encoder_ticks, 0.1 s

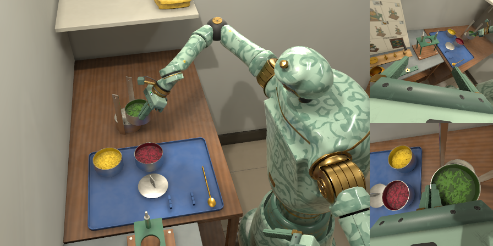R joints 129 66 -122 115 -129 59 35, 588 -316 115, 61 9 -79, 15 -99 0, 3. L joints 3 66 63 121 -102 111 -45, 390 403 305, 62 -56 -55, -62 -78 8, 110. Torso joints 227. Base. Camera 623 749 1112, -13 -70 -70, -98 20 -2
3511,2799,663,3357,583,2714,2444,3,2079,2801,2766,3424,887,3312,1540,110,227,0,0,2048

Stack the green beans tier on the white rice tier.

3506,2780,661,3294,640,2687,2400,0,2079,2801,2768,3423,888,3314,1540,110,226,0,0,2048
